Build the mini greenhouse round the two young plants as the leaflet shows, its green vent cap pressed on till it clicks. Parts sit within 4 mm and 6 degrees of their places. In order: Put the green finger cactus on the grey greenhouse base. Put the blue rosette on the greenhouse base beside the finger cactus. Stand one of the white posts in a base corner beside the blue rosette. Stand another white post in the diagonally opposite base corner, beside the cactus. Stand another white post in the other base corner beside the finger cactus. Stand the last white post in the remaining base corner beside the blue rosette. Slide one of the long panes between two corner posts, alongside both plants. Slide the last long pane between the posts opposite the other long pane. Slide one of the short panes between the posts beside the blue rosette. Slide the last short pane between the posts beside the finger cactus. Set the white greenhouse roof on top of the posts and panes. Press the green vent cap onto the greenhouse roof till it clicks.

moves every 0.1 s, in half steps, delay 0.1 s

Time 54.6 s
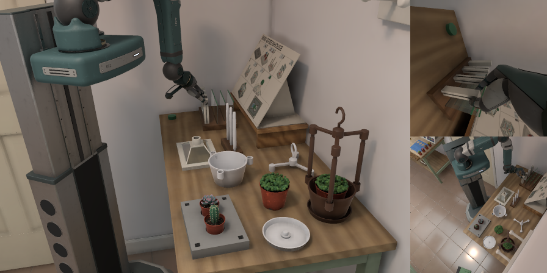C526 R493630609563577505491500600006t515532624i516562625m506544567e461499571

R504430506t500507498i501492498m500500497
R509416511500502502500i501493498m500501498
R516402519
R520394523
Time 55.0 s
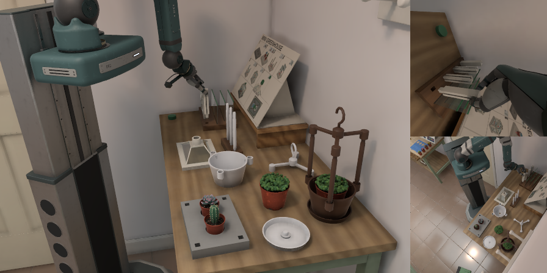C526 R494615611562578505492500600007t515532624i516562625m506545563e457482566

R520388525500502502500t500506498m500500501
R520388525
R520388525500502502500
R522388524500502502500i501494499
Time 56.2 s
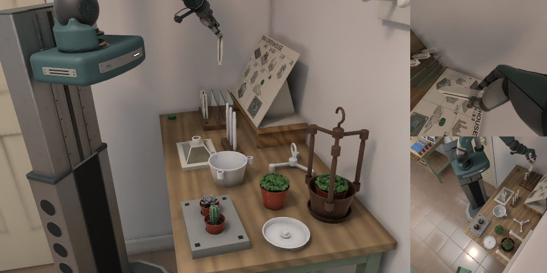C526 R512562605559581496508499600007t515532624i515562626m506545564e444449537

R554500393498524502500
R554500393500526500500
R554500393500526500500
R554500391500526502500
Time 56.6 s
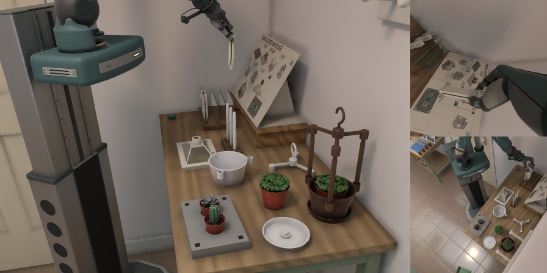C526 R522562584556582486525500597007t515532624i515562626m506545564e446447529

R554500391500526502500
R554498391500528502500
R552498392500528502500
R550498390500526500500
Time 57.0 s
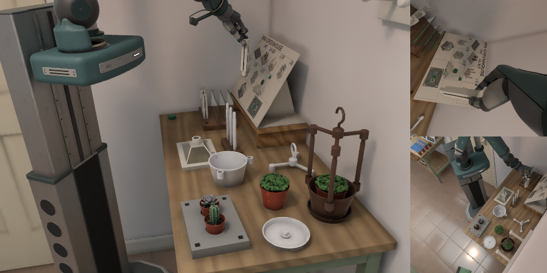C526 R533562559550583475545500589007t515532624i515562626m506545564e449446520

R539500387500526500500
R527500390500526500500
R514498427500516500500
R505498467
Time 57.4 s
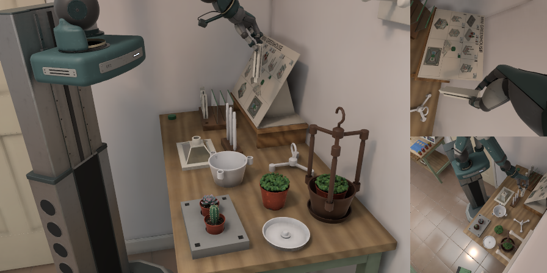C526 R540562538545583467560499580007t515532624i515562626m506545564e450446515

hold
hold
Rt499506498i501493498
hold
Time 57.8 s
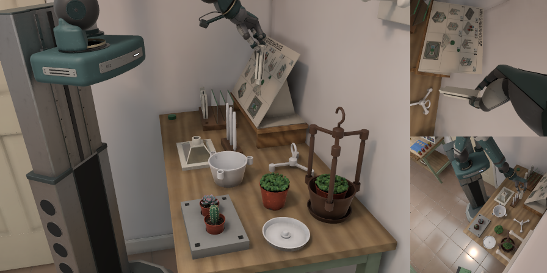C526 R540562536544583466561500579007t515532624i515562626m506545564e450446514

R500500498
R500500498
hold
hold
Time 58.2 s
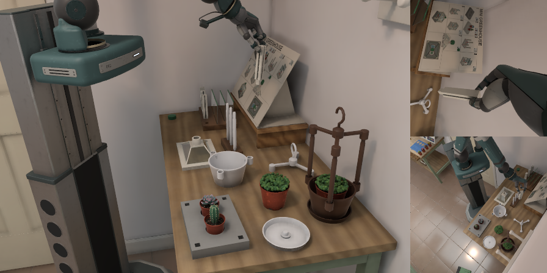C526 R540562536544583466561500579007t514531624i515562626m506545564e451446514

R498500454500512502500
R497500408502522502500
R489498385502526502500
R481498383500526502500
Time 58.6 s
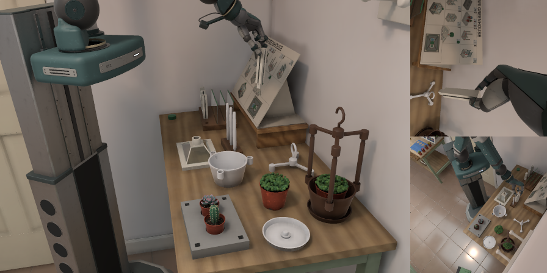C526 R540562524540584463569499573007t514531624i515562626m506545564e450445512

R475500386500526502500
R475500386500528500500
R475500382500530500500
R475498380500530502500
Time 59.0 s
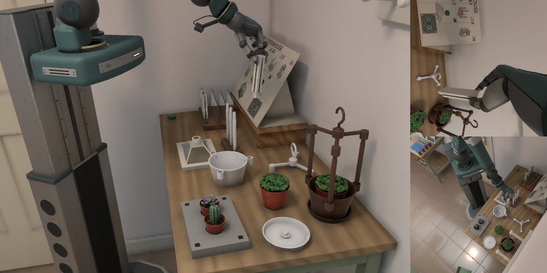C526 R535562502532584457581499559007t514531624i515562626m506545564e446443505

R475498380500530502500
R475500382500530502500t501507499
R473506382500530502500
R471516386502530500500
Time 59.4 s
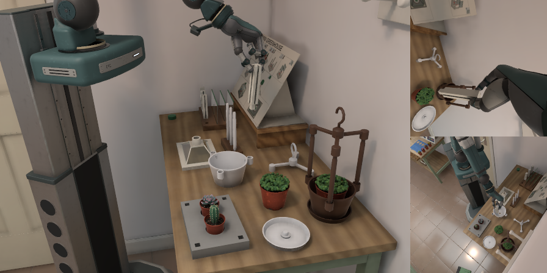C526 R529562479521585452591500541007t514531624i515562626m506545564e444443499

R466538400502528500500
R464562421500522502500
R464586449500514502500
R466602475500510500500
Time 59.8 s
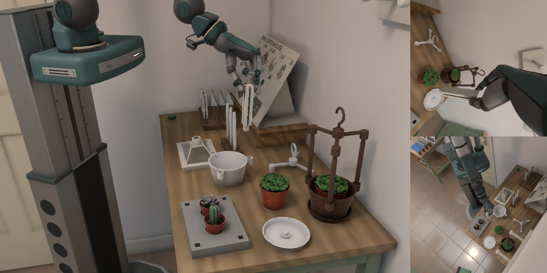C526 R522571461512586451597500524007t514532625i515562626m506545564e448445492

R467610495502506500500
R468612506
R469610512
R469610512502500502500
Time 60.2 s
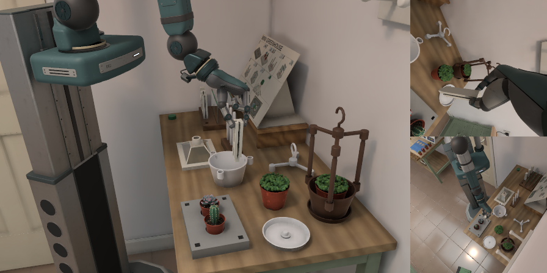C526 R515597460511587451598500521007t514532625i515562626m506545564e470462482

R471610512502502502500
R473606512
R477588512
R483564509
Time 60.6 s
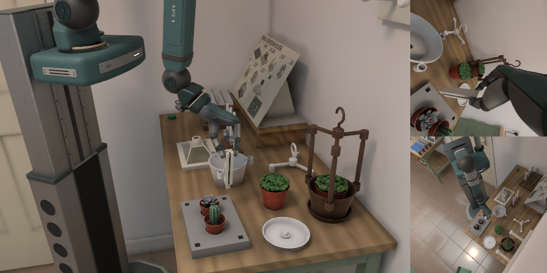C526 R510616462509587452598500520007t514532625i515562626m506545564e481478477

R488536505
hold
R500500500502500500500
hold
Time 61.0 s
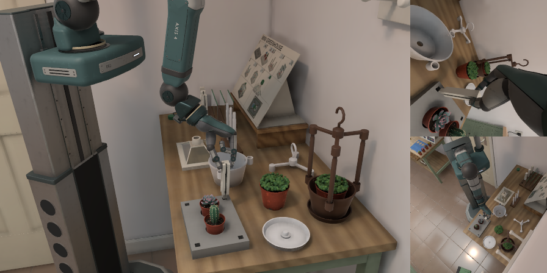C526 R508623463510587452598500520007t514532625i515562626m506545564e486487475

hold
R500498500500500500500
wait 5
R498500502
hold
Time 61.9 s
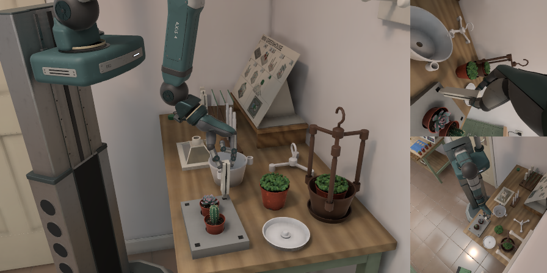C526 R508623463509587452598500520007t514532625i515562626m506545564e486487475

hold
hold
R496500506500500498500t502507498i501494498
R493502511500500496500
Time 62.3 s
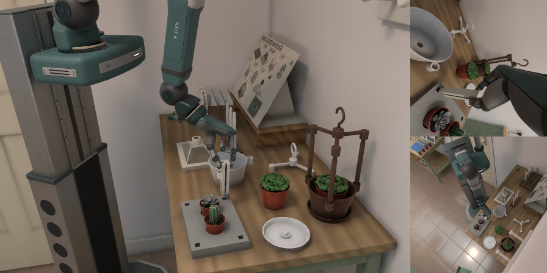C526 R508623464510587452598500520007t515532625i515562626m506545564e486487475

R495506510
R498510504500500498500
R500512500
R500510498
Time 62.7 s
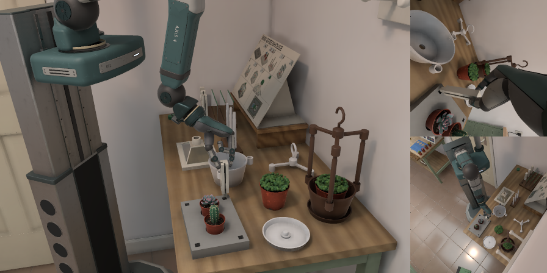C526 R507624465511587452598498520007t516532624i515562625m506545564e487489476

R500510498
R498510500
R497512512502500502500
R496514522506500502500
